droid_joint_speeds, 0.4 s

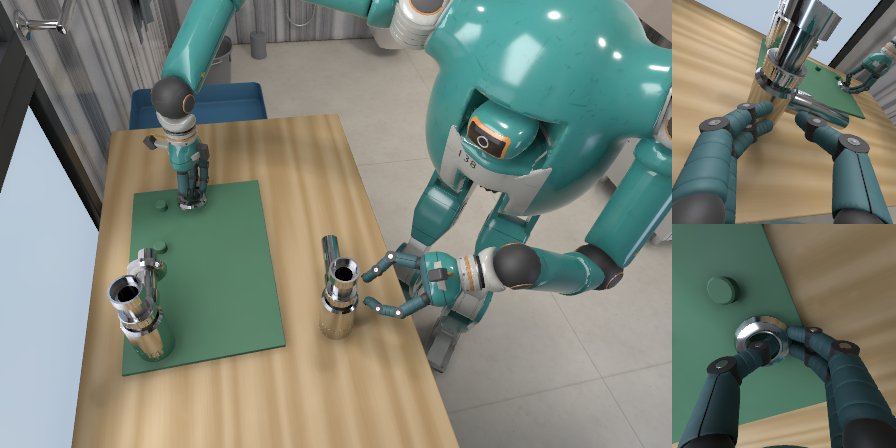R joints 79 96 -89 91 -79 58 -14, 433 -521 786, 0 0 -100, -91 -42 0, 7, tips 0 -12 144, 12 12 146, -12 12 146. L joints 29 9 -21 119 -144 59 -87, 462 -65 856, 50 -78 -39, -68 -63 38, 24, tips 0 21 146, 12 -20 147, -12 -20 147. Torso joints 432. Base. Camera 853 57 1508, -56 -30 -77, -55 83 7

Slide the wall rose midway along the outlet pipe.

[0.03, 0.04, 0.03, 0.03, 0.01, 0.06, 0.00, 1.00, 0.000, 0.000, 0.000, 0.000, 0.000, 0.000, 0.000, 0.000, 0.000, 0.00, 0.00, 0.00, 0.00, 0.00, 0.00, 0.00, 0.81, 0.000, 0.000, 0.000, 0.000, 0.000, 0.000, 0.000, 0.000, 0.000, 0.000, 0.000, 0.000, 0.000]
